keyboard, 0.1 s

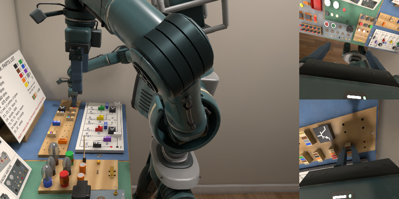R -355 690 1179, -1 100 0, -13 0 99, 15. L -139 222 519, 0 100 0, -13 0 99, 110. Base. Camera 724, 6 45 89, 99 -13 0

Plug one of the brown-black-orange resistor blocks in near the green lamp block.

R> r1 x15
